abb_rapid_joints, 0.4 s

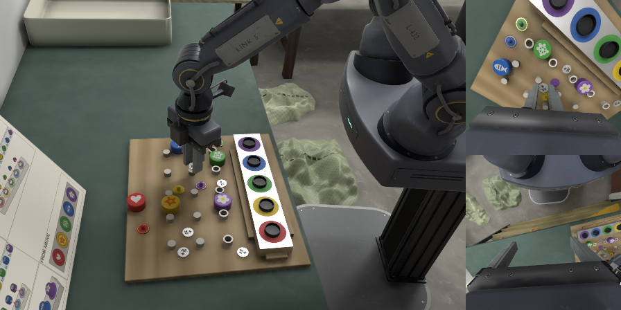R joints -14 6 28 107 -18 81 46, 312 -85 306, 0 0 -100, 0 100 0, 110. L joints -8 47 -16 86 -11 48 47, 539 235 55, 0 0 -100, -68 74 0, 20. Torso joints 528. Base. Camera 491 890 679, -4 -74 -67, -100 -2 7
T_ROB_R: MoveAbsJ [-13.6,6.5,27.5,107.2,-18.1,81.2,46.4], vmax, fine, tool0;
T_ROB_R: g_MoveTo 110.0;
T_ROB_L: MoveAbsJ [-7.7,46.7,-16.3,85.5,-11.2,47.8,46.5], vmax, fine, tool0;
T_ROB_L: g_MoveTo 19.8;
Set_torso [527.7];
Set_base [0.0,0.0,0.0];

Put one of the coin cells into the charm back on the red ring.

T_ROB_L: MoveAbsJ [-10.2,41.0,-27.6,96.9,-3.3,41.4,73.0], vmax, fine, tool0;
T_ROB_L: g_MoveTo 17.2;
Set_base [-0.2,0.0,0.0];
